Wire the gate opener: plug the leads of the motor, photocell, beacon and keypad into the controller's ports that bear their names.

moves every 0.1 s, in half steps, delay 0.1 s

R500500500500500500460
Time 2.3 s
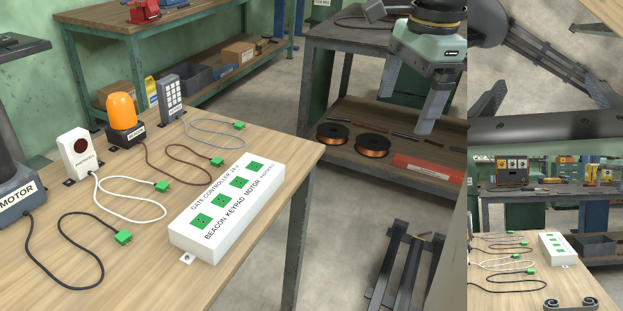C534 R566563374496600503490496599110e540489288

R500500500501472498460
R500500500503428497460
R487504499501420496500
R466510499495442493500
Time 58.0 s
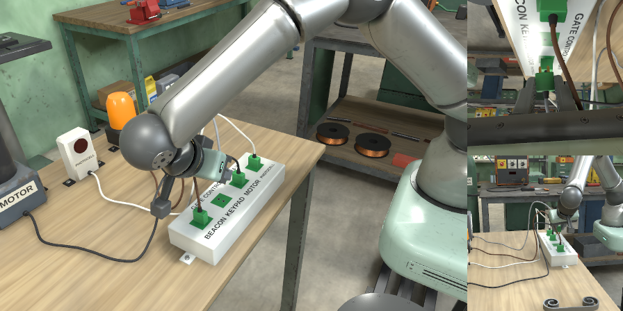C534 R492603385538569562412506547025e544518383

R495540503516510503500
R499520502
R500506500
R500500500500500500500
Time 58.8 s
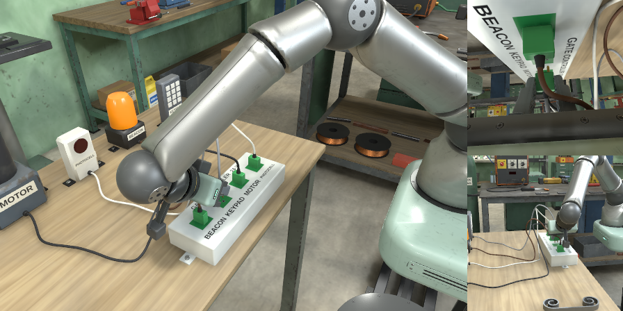C534 R491610386541563566415500553025e538526379

R503510500
R500514500502500501500
R500514500
R500514500
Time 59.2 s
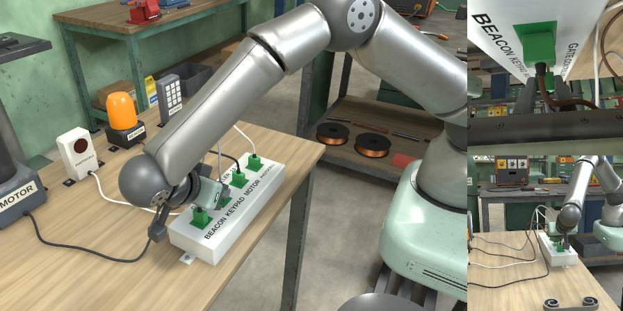C534 R492612386540563566415499553025e538527379

R500516500
R500520500
R500524500
R500526500
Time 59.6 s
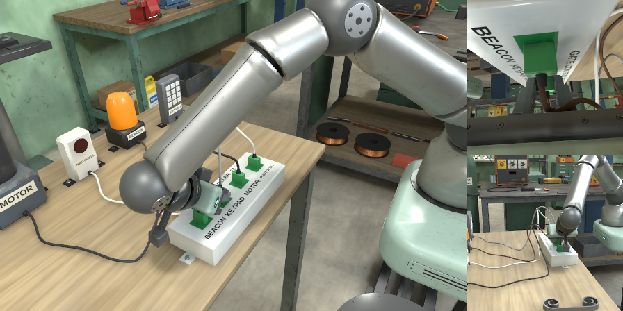C534 R492614386541563567415499553025e537528378

R502532501
R502532501
R502530501
R502514501
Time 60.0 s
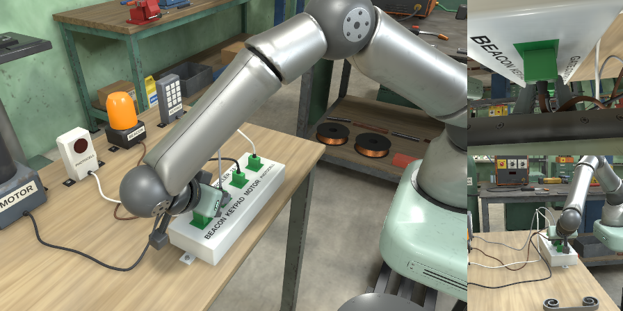C534 R492615386541562567415499553025e536529378

R502506501
R502500501497498500500
R500498500
hold
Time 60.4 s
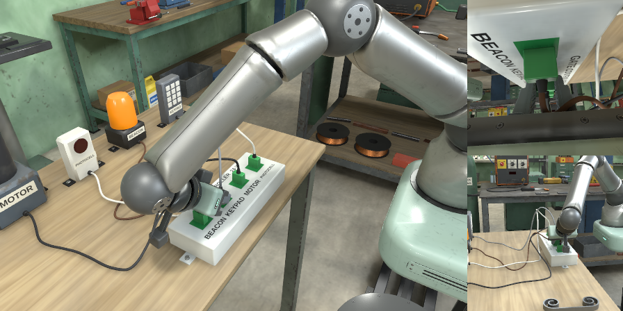C534 R492615386540564566415499553025e537528378

hold
R500498500501498498518
hold
hold
hold
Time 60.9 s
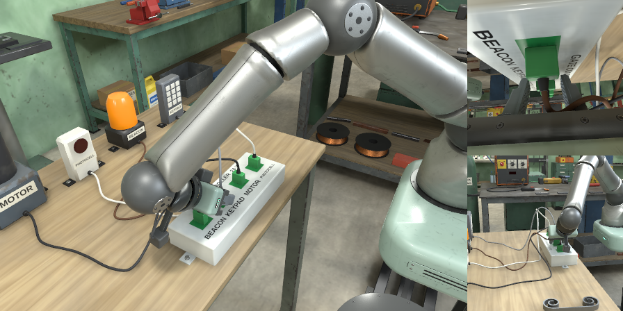C534 R492615386540564566415499552042e537528378

R497490495e497502503
R490472484e501498496
R483452474e508494475
R478432467e513492467
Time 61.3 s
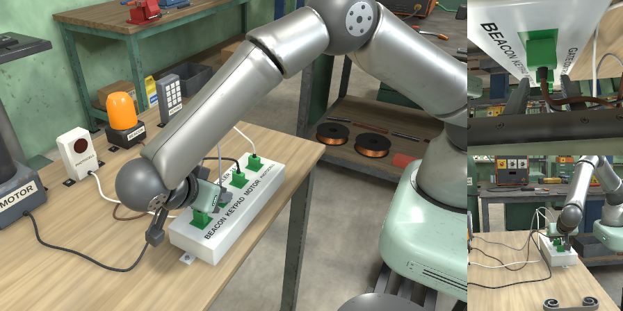C534 R490611383540563566415499552043e537528378

R479418466e517490462
R483414471e518488470
R487416478e515488476
R489424485e514490478
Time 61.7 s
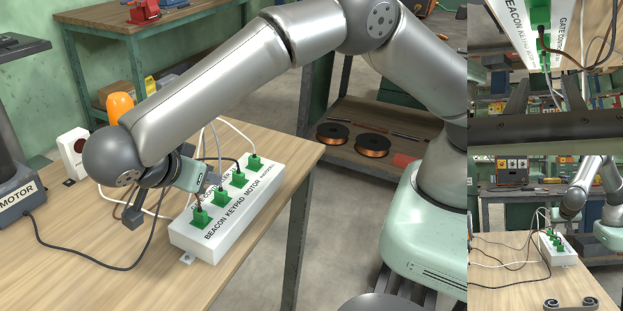C534 R486593376540564566415499552043e541525371

R492438488e510494485
R495456490e504496493
R498474496
R498488499
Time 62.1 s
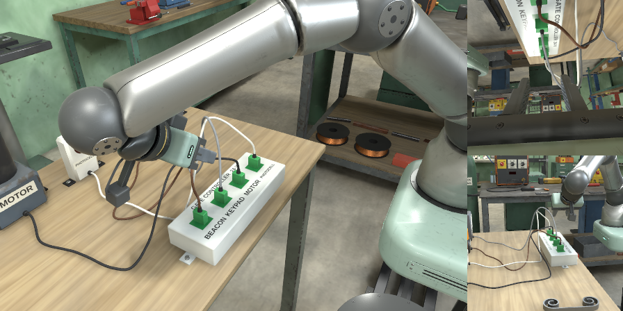C534 R485581374540564566415499552043e543523368

hold
R500502500
hold
hold
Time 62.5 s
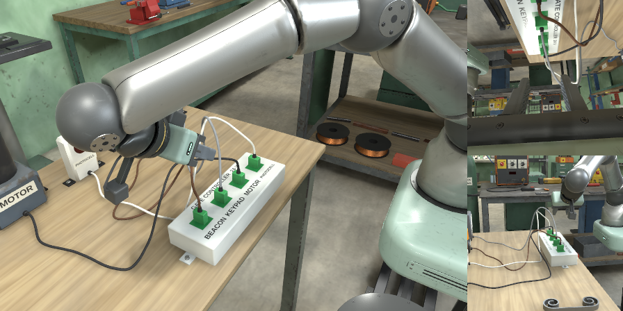C534 R484580374540563566415499552043e543523368

hold
hold
hold
hold
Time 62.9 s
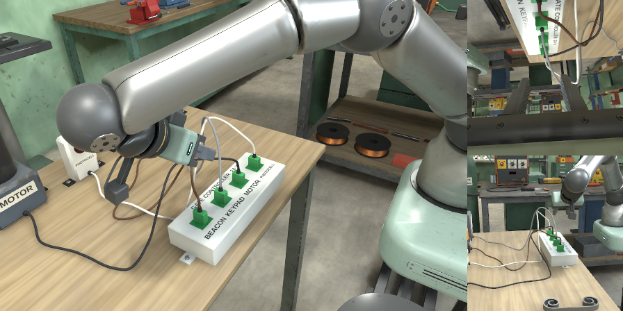C534 R484580374540563566415499552043e543523368

hold
hold
hold
hold
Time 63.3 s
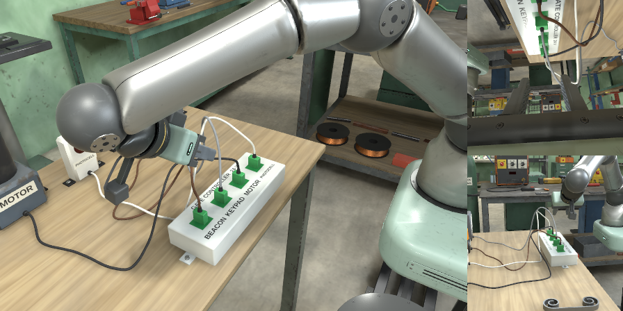C534 R484580374540563566415499552043e543523368

done
